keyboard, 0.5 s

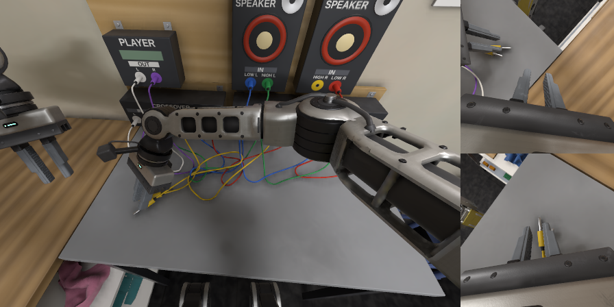R -217 400 198, -40 83 -39, -69 0 72, 20. L -347 295 204, 19 90 -39, -90 1 -43, 23. Base. Head 0 49. Camera 1243, 0 75 66, 100 0 0

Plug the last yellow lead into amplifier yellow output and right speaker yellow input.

R> a2 f24 w3 i4 e4 l4
